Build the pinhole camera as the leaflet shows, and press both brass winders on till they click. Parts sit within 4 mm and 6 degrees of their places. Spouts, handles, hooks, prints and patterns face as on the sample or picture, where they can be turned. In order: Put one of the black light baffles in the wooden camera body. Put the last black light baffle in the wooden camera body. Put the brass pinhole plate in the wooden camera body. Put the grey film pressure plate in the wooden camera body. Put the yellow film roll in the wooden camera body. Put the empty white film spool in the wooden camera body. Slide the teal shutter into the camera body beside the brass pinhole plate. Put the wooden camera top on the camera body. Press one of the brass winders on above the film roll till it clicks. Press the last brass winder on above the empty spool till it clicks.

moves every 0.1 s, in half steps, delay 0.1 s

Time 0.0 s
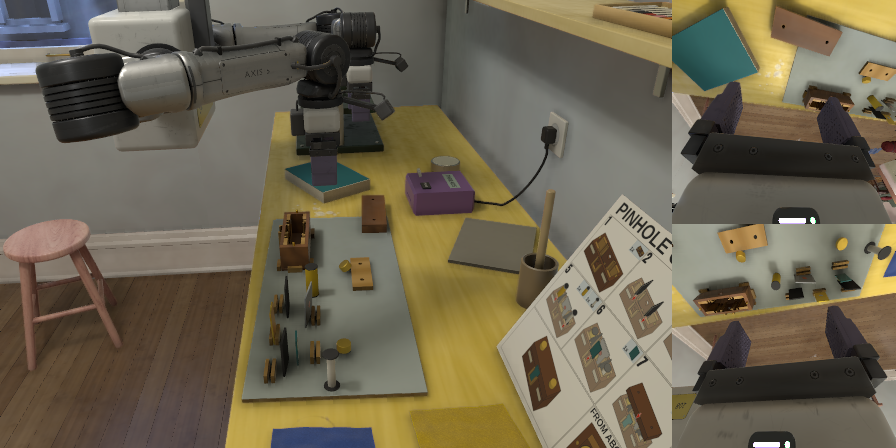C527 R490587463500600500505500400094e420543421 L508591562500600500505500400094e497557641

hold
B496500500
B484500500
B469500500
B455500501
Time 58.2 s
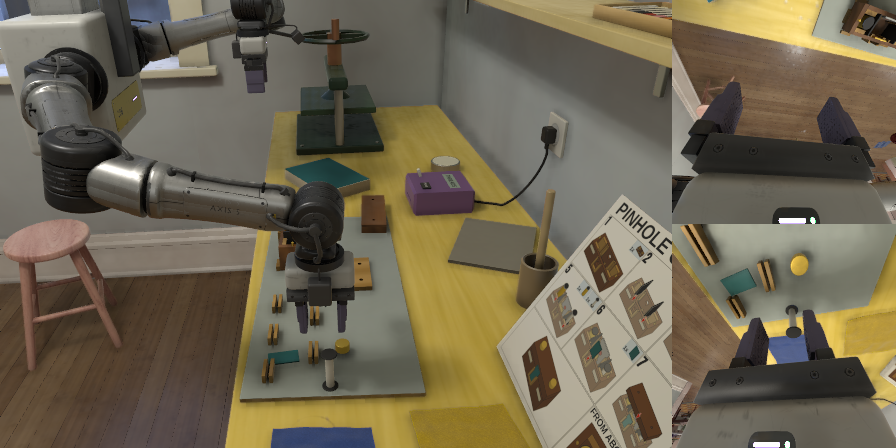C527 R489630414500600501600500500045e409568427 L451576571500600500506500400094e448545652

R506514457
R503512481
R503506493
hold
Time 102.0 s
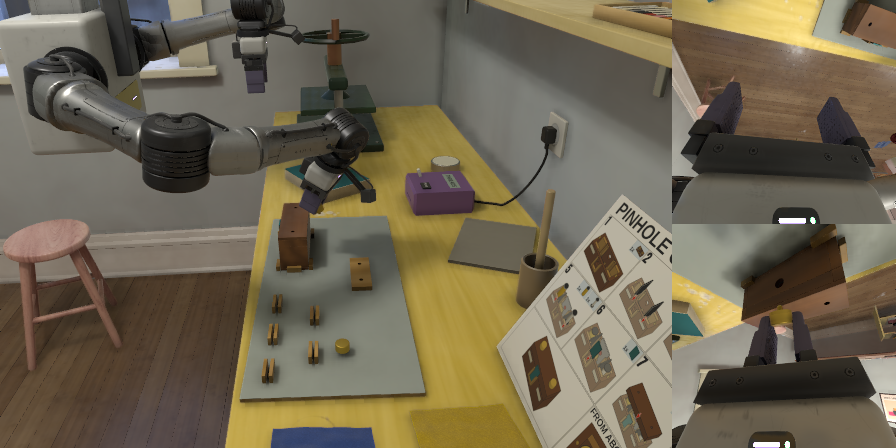C527 R480623510461589523460506409022e435571448 L451576571500600500506500400094e448544652

R469498551509530523500
R469500553509528523500
R471502552510528522500
R471504549509528520500
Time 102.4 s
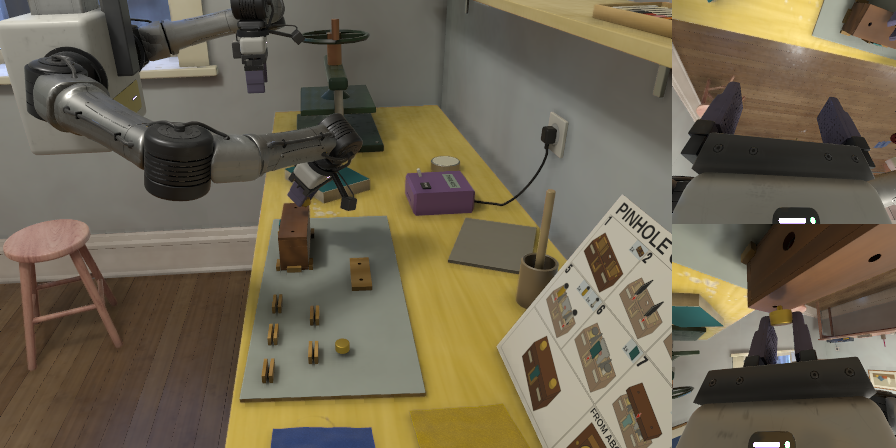C527 R474623521453580538440503420022e435575449 L451576571500600500506500400094e448544652

R477508538507524517500e496510498
R487512524505514511500
R495512511503506505500
hold
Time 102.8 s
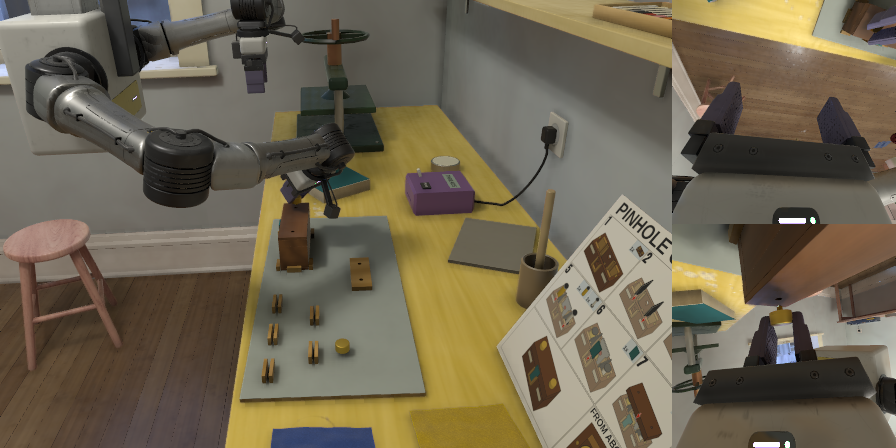C527 R470625528451573548430500429022e435577449 L451576571500600500506500400094e448545652

hold
hold
R497502500
R497504500
R498506501
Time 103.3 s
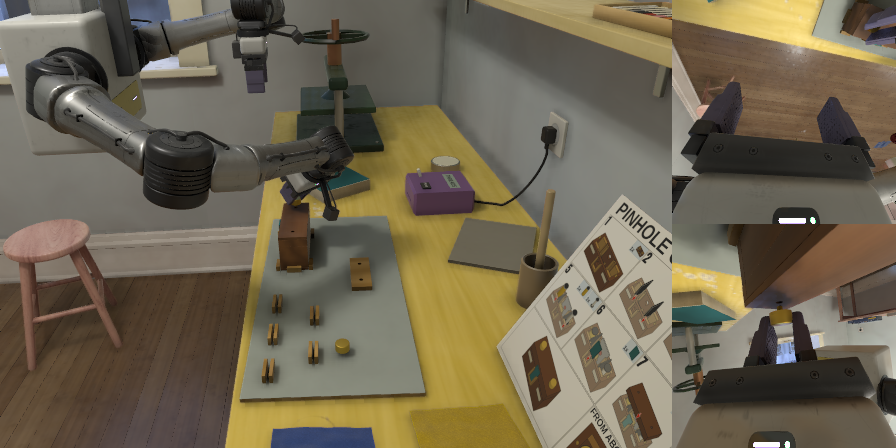C527 R469626528451572549429500429022e435578449 L451576571500600500506500400094e448545652

R500508500
R500508500
R500508500
hold
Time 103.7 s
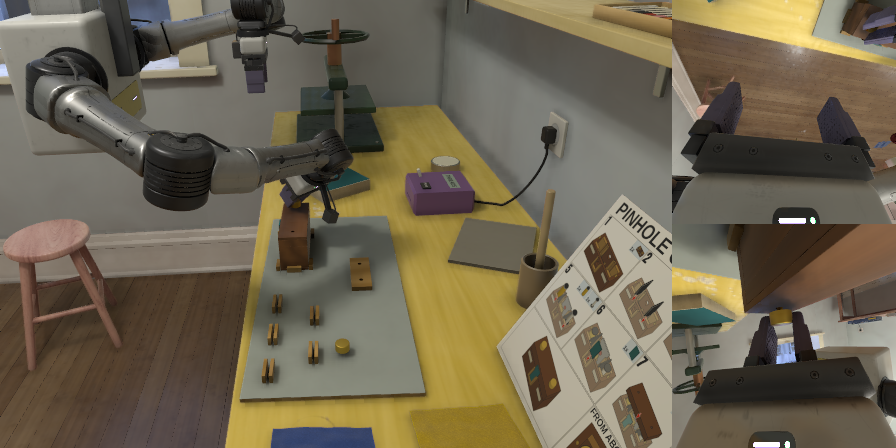C527 R469628528451572549429500429022e435579449 L451576571500600500506500400094e448545652

hold
hold
R500504500
R498508501
R498512501
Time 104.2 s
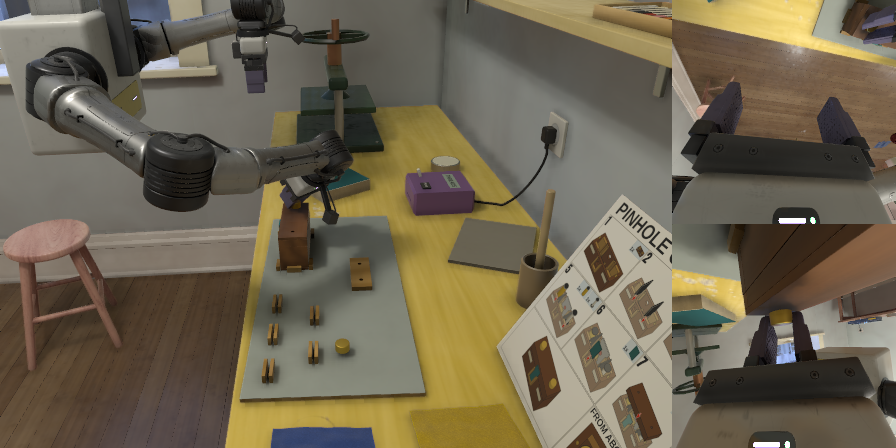C527 R469628528451572549429500429022e435579450 L451576571500600500506500400094e448545652

R497518502
R497522502
R497524502
R495524503
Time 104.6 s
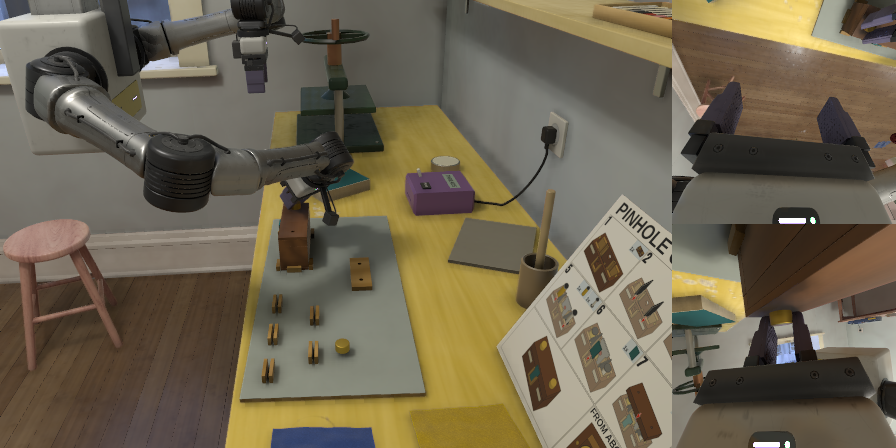C527 R469629528451572549429500429023e435580450 L451576571500600500505500400094e448544652

R495522503
R497514502
R498506501
R498498501
R500492500
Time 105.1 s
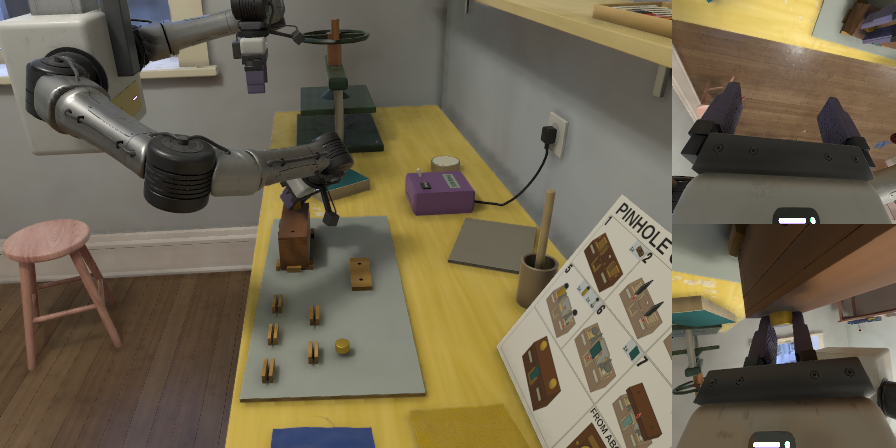C527 R469629528451572549429500429022e435580450 L451576571500600500506500400094e448545652

R500492500
hold
hold
hold
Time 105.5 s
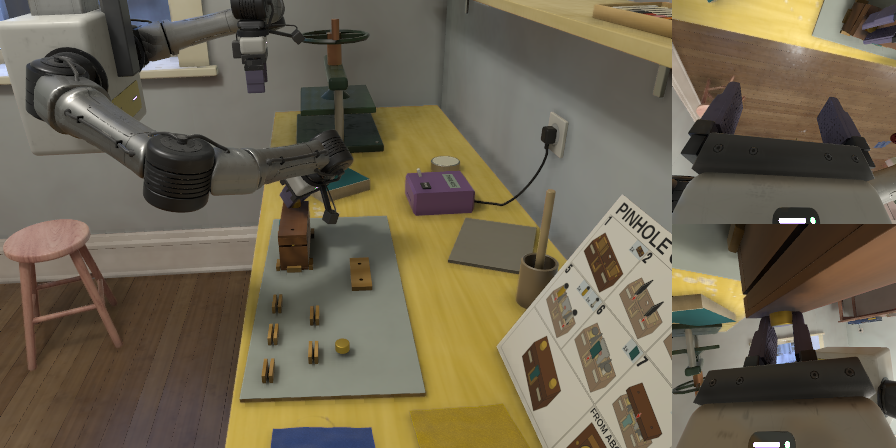C527 R469628528451572549429500429022e435579449 L451576571500600500506500400094e448545652

R500504500
R500508500
hold
hold
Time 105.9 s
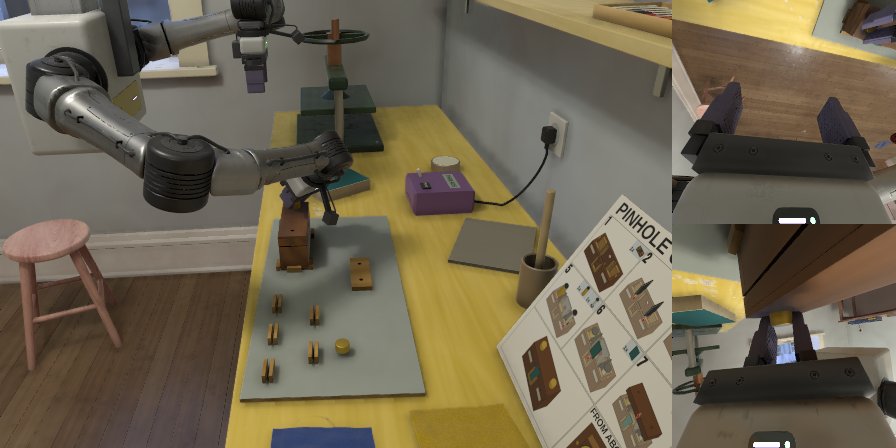C527 R469629528451572549429500429022e435580450 L451576571500600500506500400094e448545652

hold
R500500500500500500520
hold
hold
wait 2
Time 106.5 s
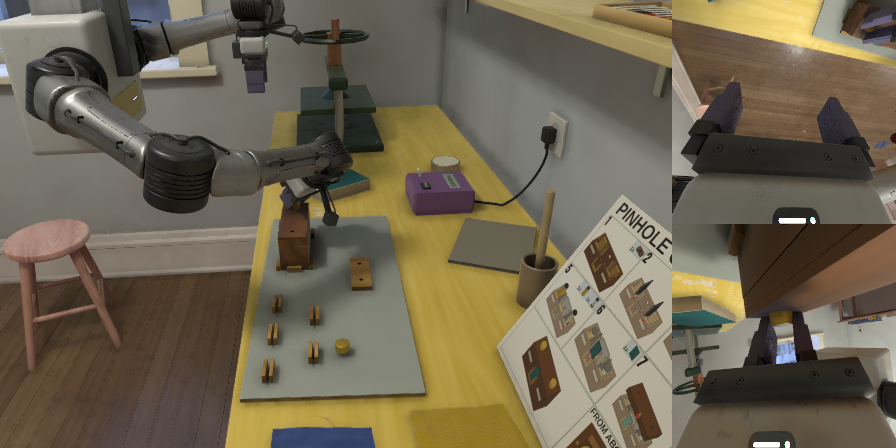C527 R469629528451572549429500429027e435580450 L451576571500600500506500400094e448545652

hold
hold
hold
R500494500
R500480500
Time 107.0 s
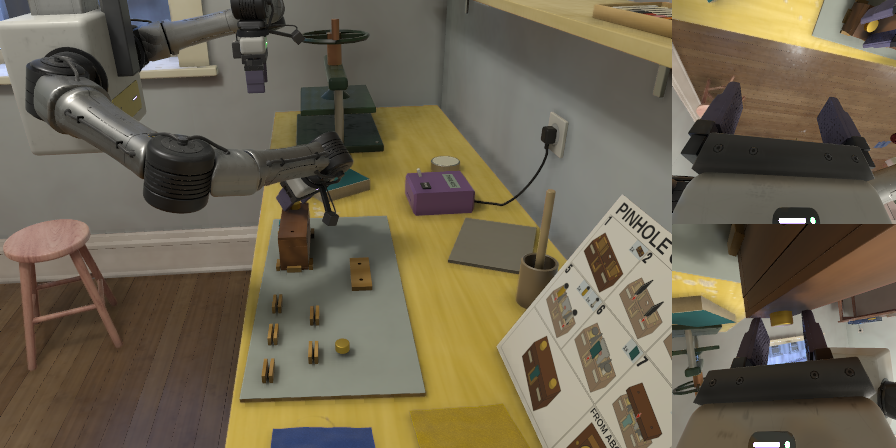C527 R469629528451572549429500429042e435580450 L451576571500600500506500400094e448545652

R504472485499496496500
R510472459496488491500
R517480427494480485500
R524490405495474479500e482472474
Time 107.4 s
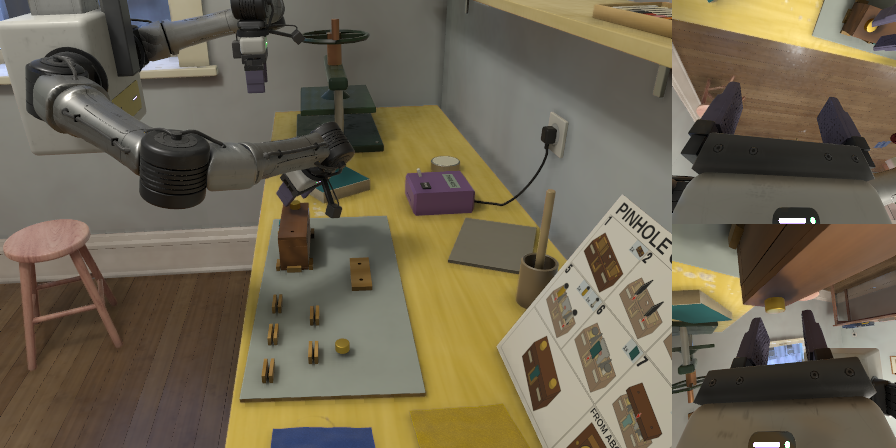C527 R471624523452575545433502425042e434577448 L451576571500600500506500400094e448545652

R527498391494470477500
R527500388494470477500
R527502388493468476500
R529504387493468476500
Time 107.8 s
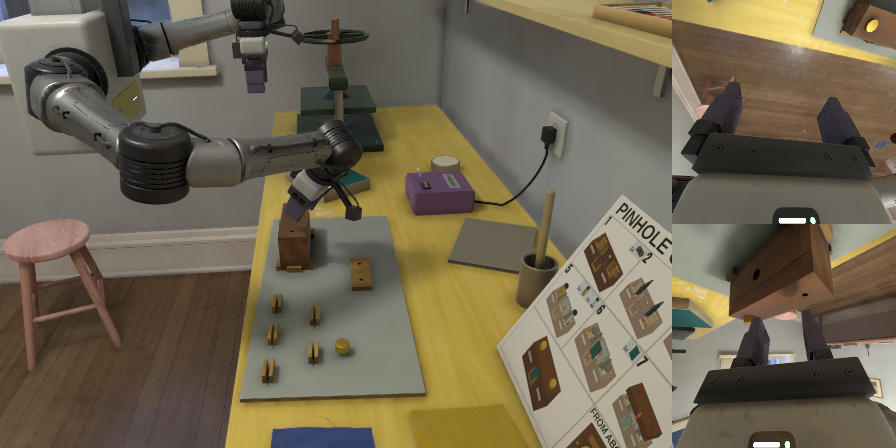C527 R476623500457584532451508413042e429573442 L451576571500600500505500400094e448545652

R530504389493468476500
R530502389493468476500e475486478
R530502389493468476500e472482478
R529502387493470476500
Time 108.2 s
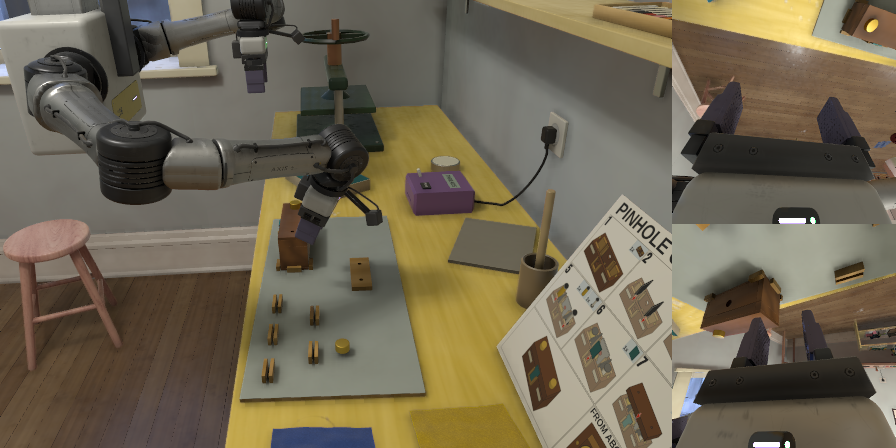C527 R482623477467592519475511404042e424570437 L451576571500600500506500400094e448545652

R528502390493468476500
R531502391493468476500
R531504391493468476500
R531504391493468473500
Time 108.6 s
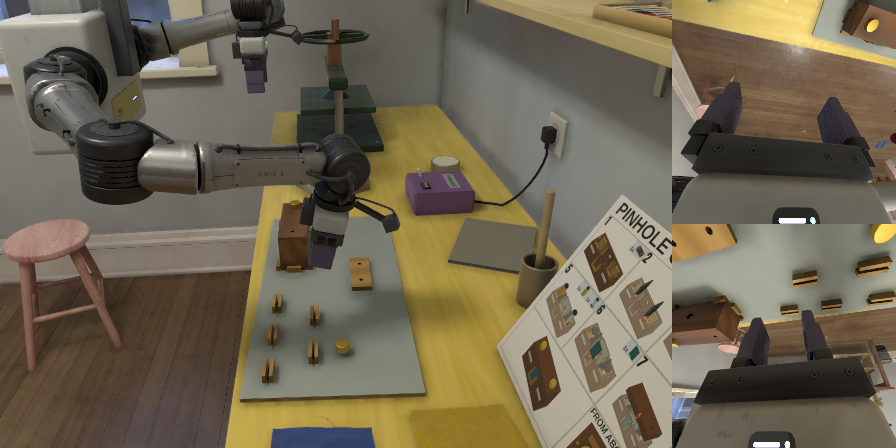C527 R488624454480598509499508400042e419568433 L451576571500600500506500400094e448544652

R531516393494470475500
R530536399493472476500e491502494
R523560421493476480500
R516576450495484486500
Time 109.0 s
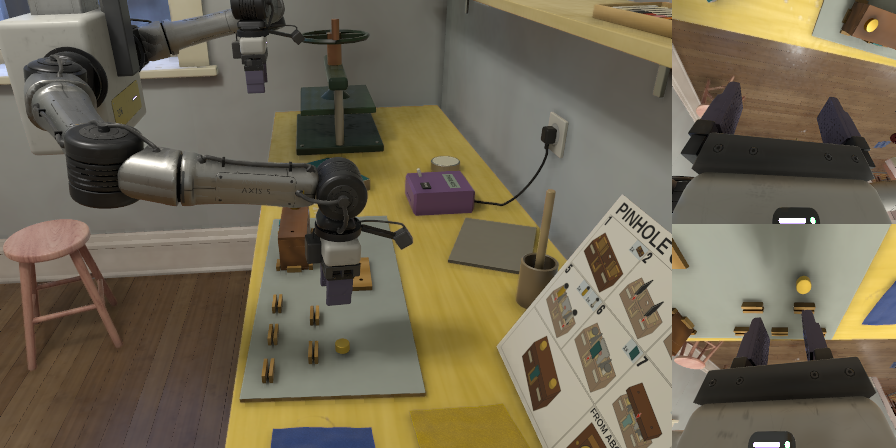C527 R494629432496600502521502402042e416569431 L451576571500600500506500400094e448545652

R510574476498492494500
R505556494
R502532499
hold
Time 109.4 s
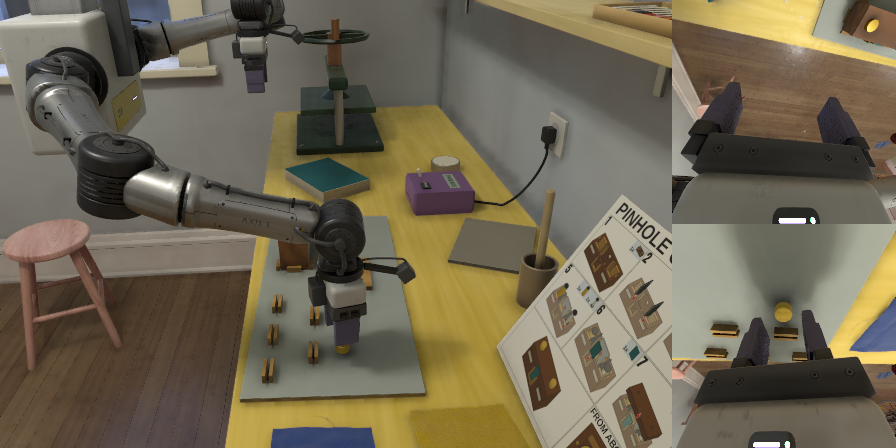C527 R496642427500600500526500403042e417574433 L451576572500600500506500400094e448545652

hold
hold
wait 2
R501514502
R501528502
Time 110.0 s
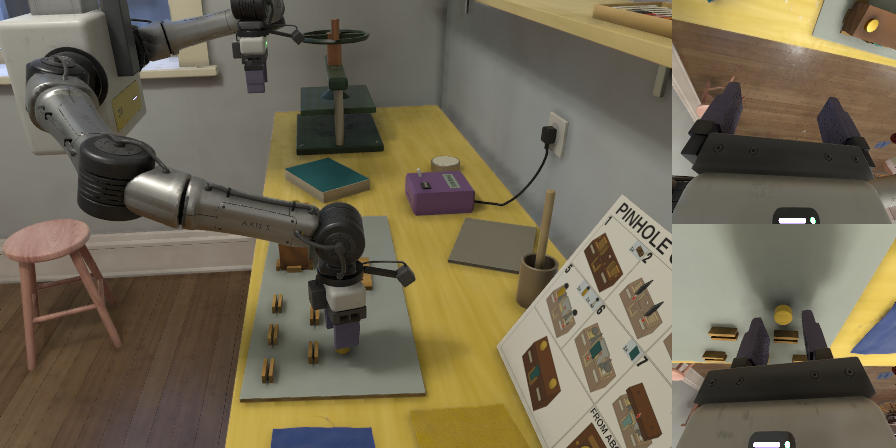C527 R496643427500600500526500403042e417574433 L451576571500600500506500400094e448545652

R500534503
R500528503
R500518500
hold
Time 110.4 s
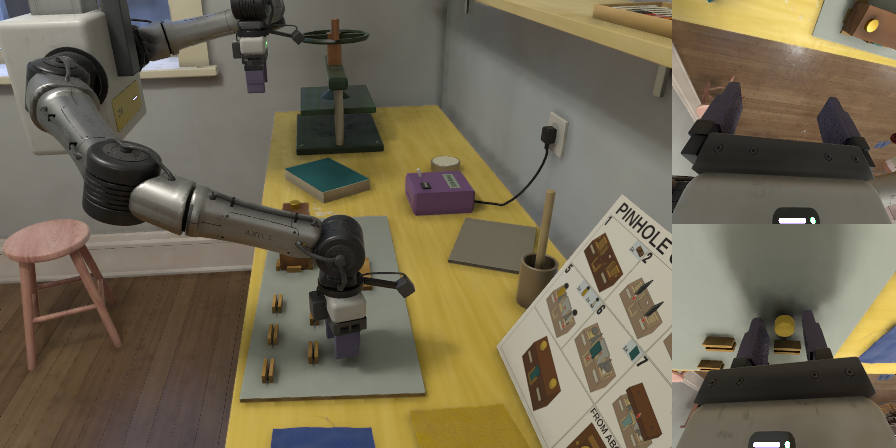C527 R496648427500600500526500403042e418577434 L451576572500600500506500400094e448545652

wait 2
R500500500500500500460
R500500500500500500460
R500500500500500500460
R500500500500500500460
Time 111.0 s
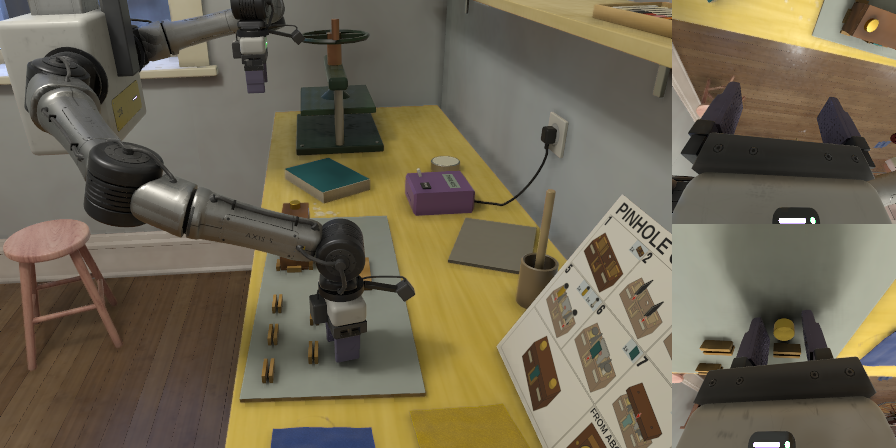C527 R496649427500600500526500403041e419577435 L451576571500600500506500400094e448545652

hold
hold
hold
hold
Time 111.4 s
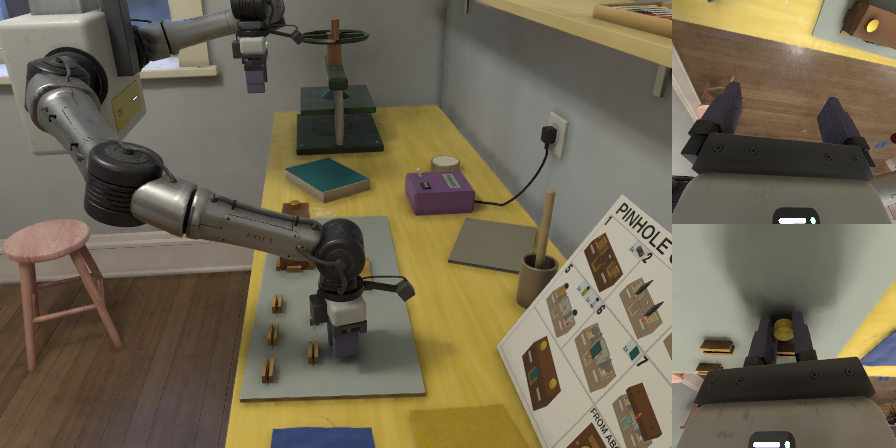C527 R496649427500600500526500403022e419577435 L451576571500600500506500400094e448545652

R500492500
R500478500
R500454503
R497428509
R490414524
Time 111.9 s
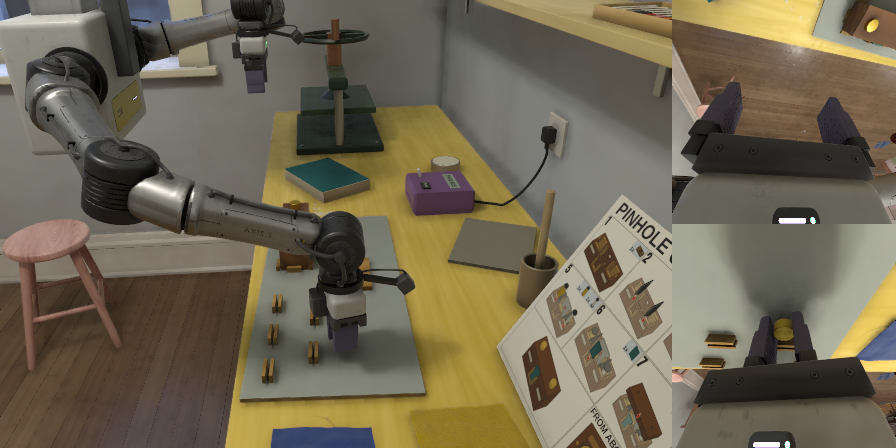C527 R496645428500600500526500403022e418576434 L451576571500600500506500400094e448545652

R483414546500500500500
R478434569e475466481
R471462588
R466484599
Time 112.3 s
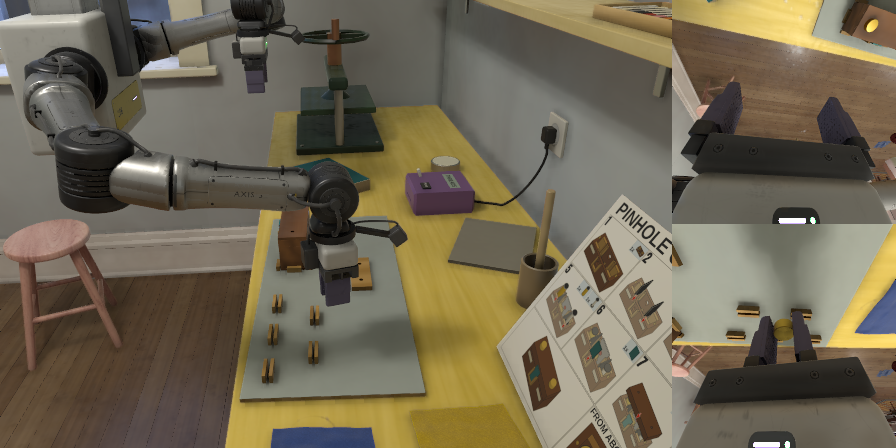C527 R493628436501600500526499403022e412569429 L451576571500600500505500400094e448545652

R464496603
R464500606
R465502604
R465502604
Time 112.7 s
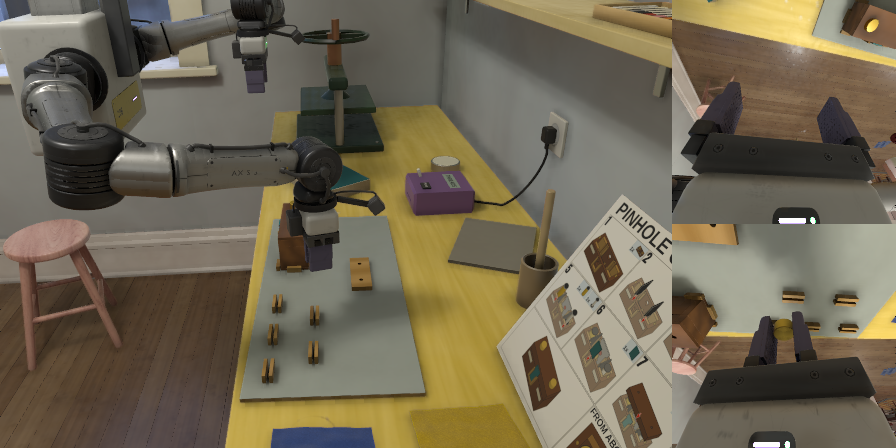C527 R486626457500600500526500403022e410568428 L451576571500600500506500400094e448545652

R465502604e521502512
R464502603e525498514
R466502602
R469504595
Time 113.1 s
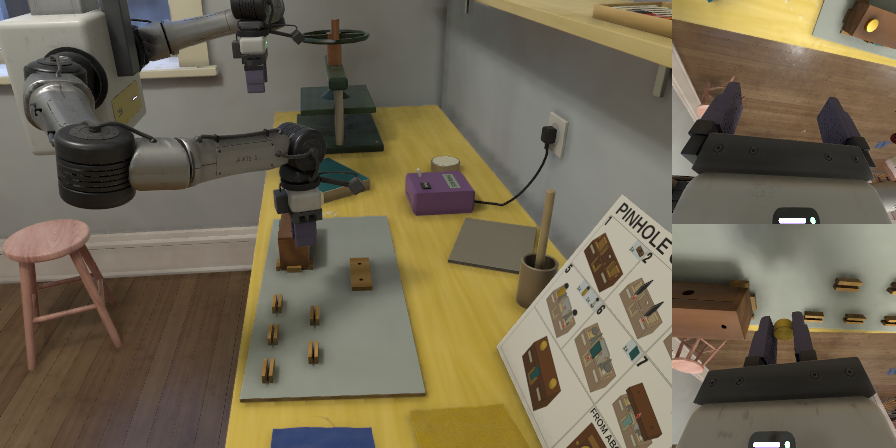C527 R478626479500600500526500403022e414568430 L451576571500600500506500400094e448544652

R472508583
R479512561
R488514532
R496512512
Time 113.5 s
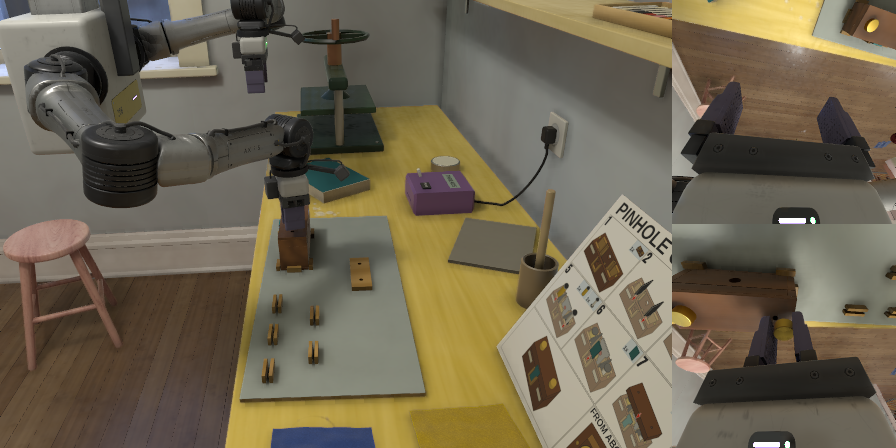C527 R473627496500600500526500403022e420570434 L451576572500600500506500400094e448544652

R498506504
hold
R500500500
hold
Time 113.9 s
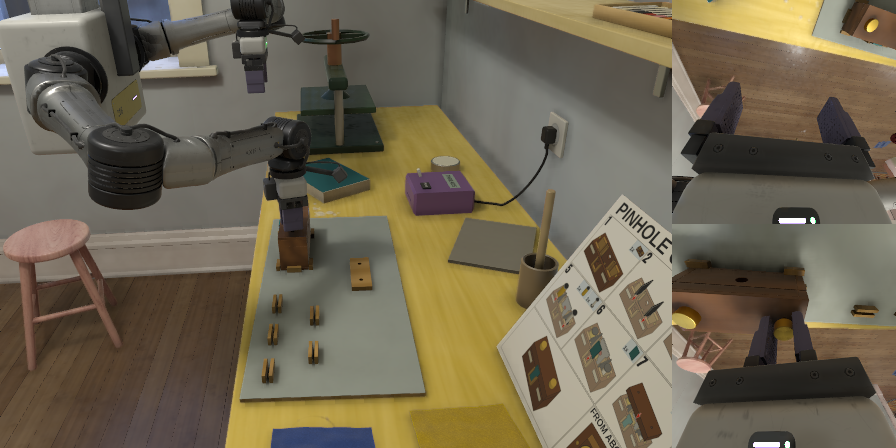C527 R472629498500600500526500403022e421571435 L451576571500600500505500400094e448544652

R502502499
R500504500
R500506500
R500508500
R500512500
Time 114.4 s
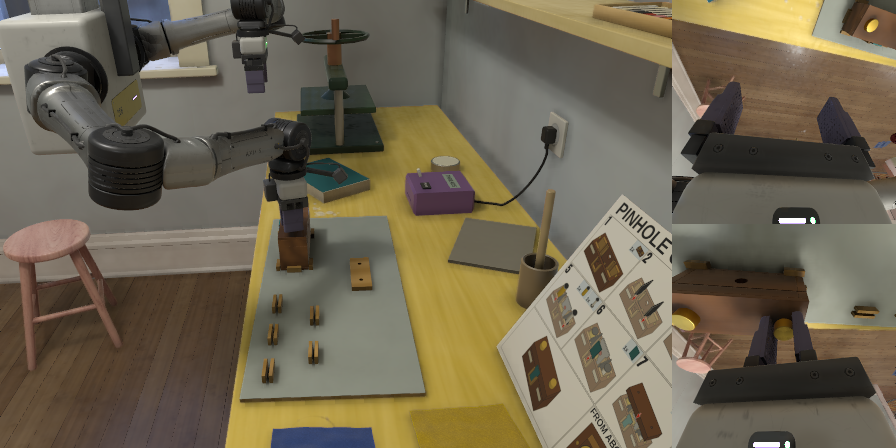C527 R472630498500600500526500403022e421571435 L451576571500600500506500400094e448544652

R500514500
R500510500
hold
R500506500
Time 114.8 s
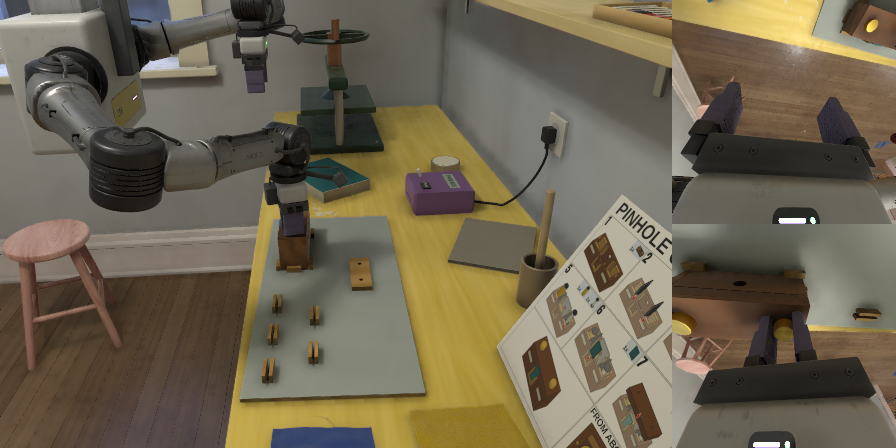C527 R472632498500600500526500403022e421572435 L451576571500600500506500400094e448544652

hold
hold
R500512500
R500520500
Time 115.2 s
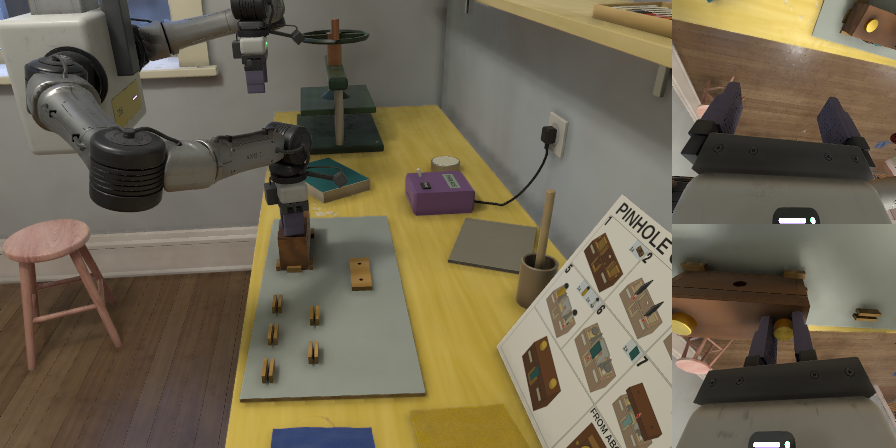C527 R472632498500600500526500403022e421572435 L451576571500600500506500400094e448544652

R500526500
R498528501
R498526501
hold
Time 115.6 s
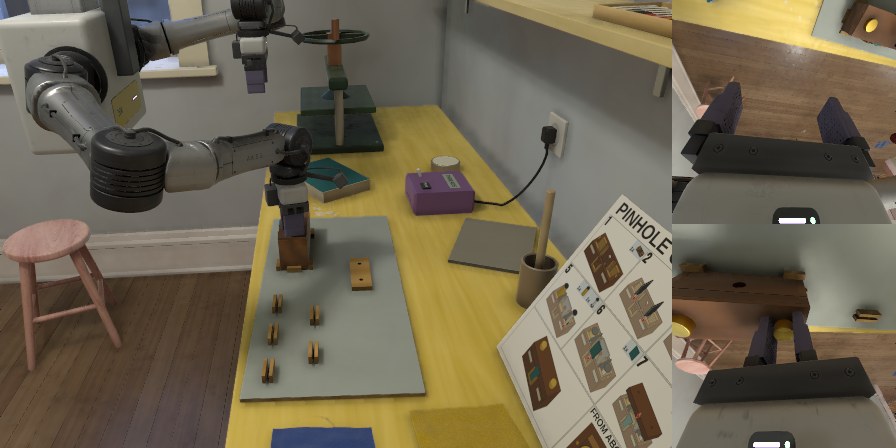C527 R472632498500600500526500403023e421573436 L451576571500600500505500400094e448544652

R498518501
R498508501
R498502501
R498496501
R498494501
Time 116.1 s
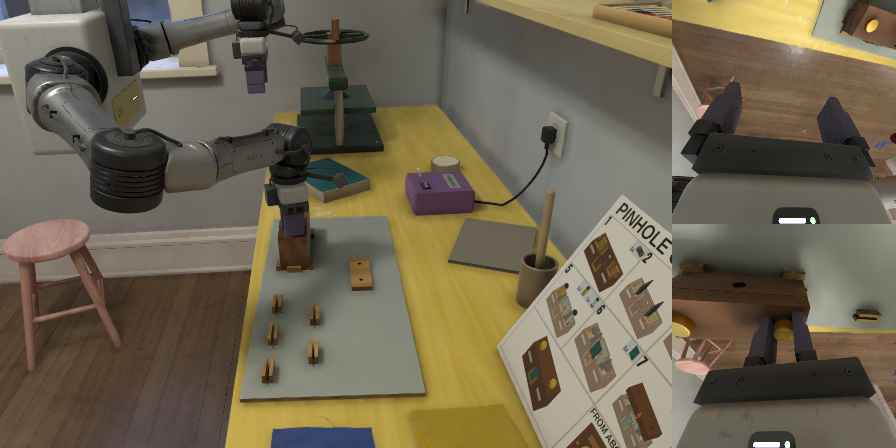C527 R472632498500600500526500403022e421573435 L451576571500600500506500400094e448545652

hold
hold
hold
R500504500
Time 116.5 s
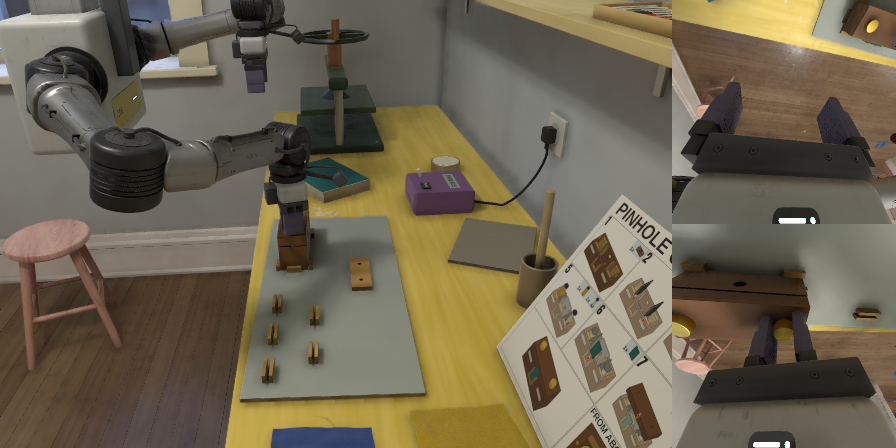C527 R472631498500600500526500403022e421572435 L451576571500600500506500400094e448544652

R500506500
R500506500
hold
hold
R500502500500500500518
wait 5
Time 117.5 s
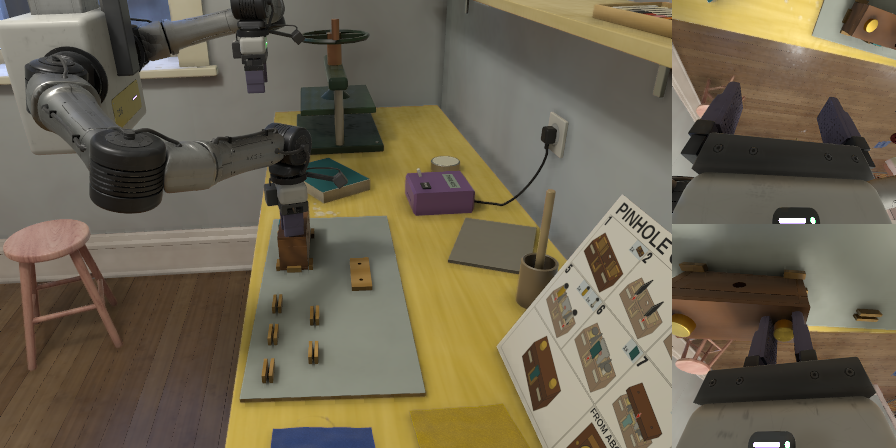C527 R472632498500600500526500403022e421573435 L451576571500600500505500400094e448544652

hold
hold
hold
hold
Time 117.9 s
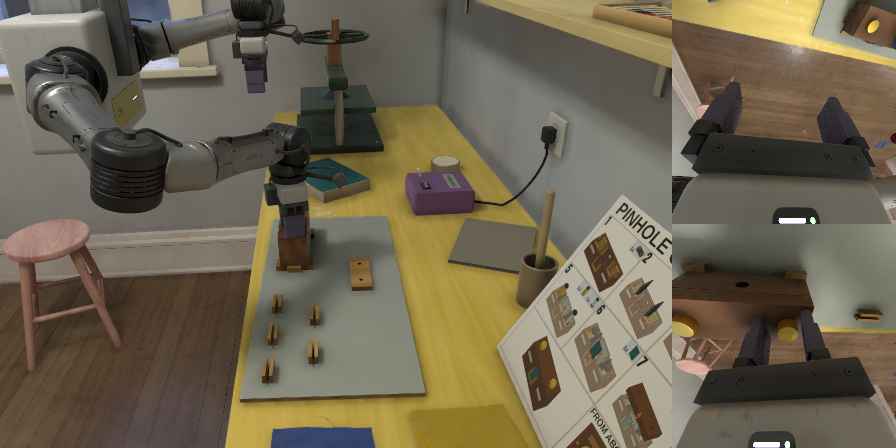C527 R472632498500600500526500403040e421573435 L451576572500600500506500400094e448544652

R500496497
R500484497
R500460500
R500434500e499468496
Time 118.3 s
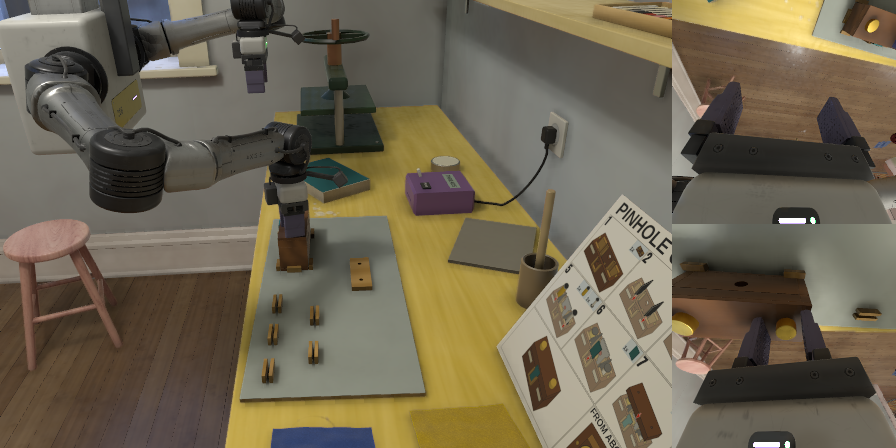C527 R472631498500600500526500403040e421572435 L451576571500600500505500400094e448544652

R500420500
R500422500
R500438500
R500458500
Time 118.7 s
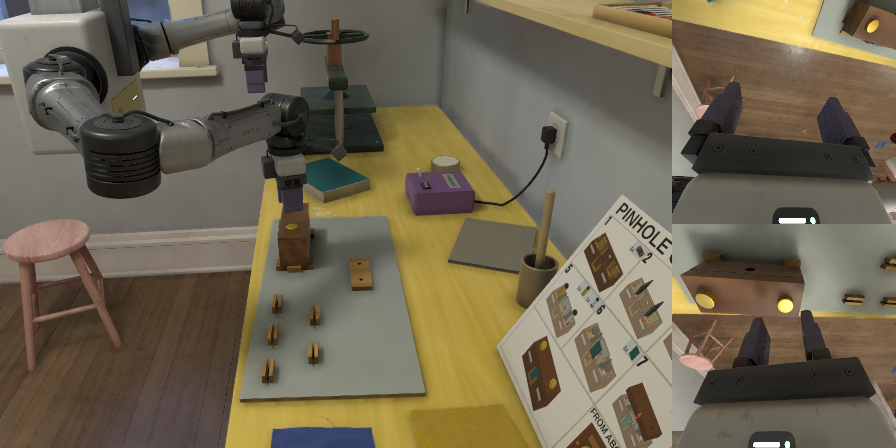C527 R472616498500600500526500403040e420566434 L451576571500600500506500400094e448544652

R500476500
R500492500
hold
hold
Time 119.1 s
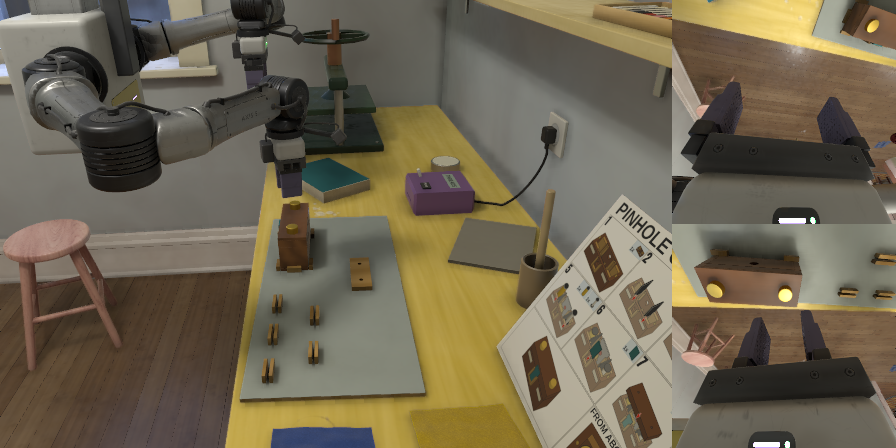C527 R472610498500600500526500403040e420564434 L451576571500600500506500400094e448544652

R500500500
hold
hold
hold
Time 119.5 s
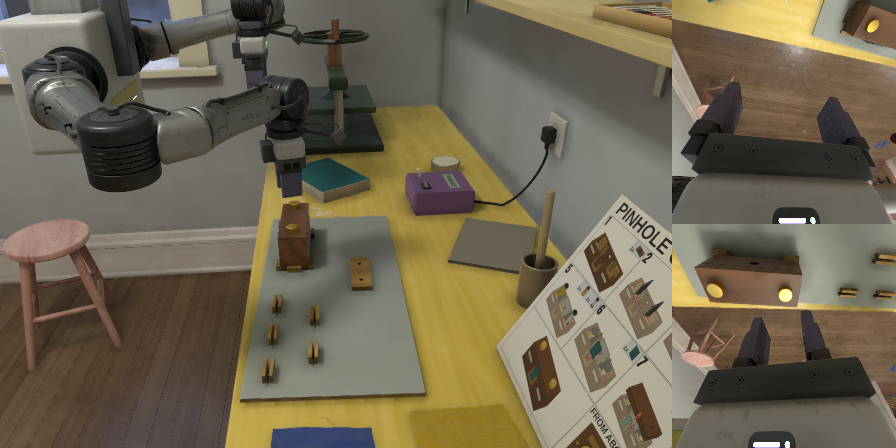C527 R472610498500600500526500403040e421564434 L451576571500600500506500400094e448544652

hold
hold
hold
hold
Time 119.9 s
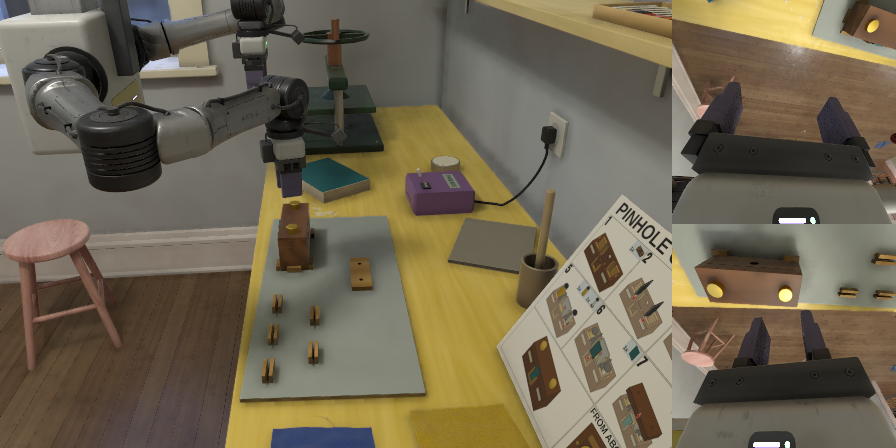C527 R472610498500600500526500403040e421564434 L451576571500600500506500400094e448544652

done
